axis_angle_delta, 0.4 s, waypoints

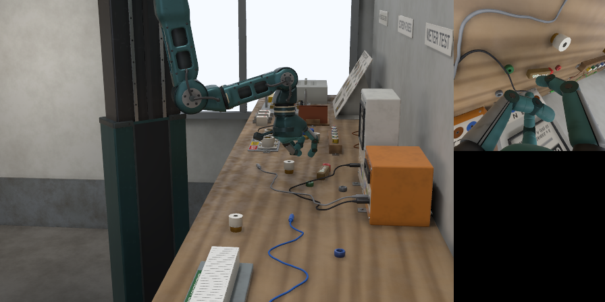R 188 356 939, -12 56 -82, -31 76 56, 33, tips 0 30 107, 19 11 152, -19 11 152. Base. Camera 1477 -752 1398, -81 53 -25, 55 83 -2

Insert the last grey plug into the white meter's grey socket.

position: -13.1 0.1 -0.5; rotation: -0.11 0.00 0.99 28.1; gripper: 3.3; thumb: 0.0 0.0 0.0; index: 0.0 0.0 0.0; middle: 0.0 0.0 0.0
base: 0.0 0.0 0.0
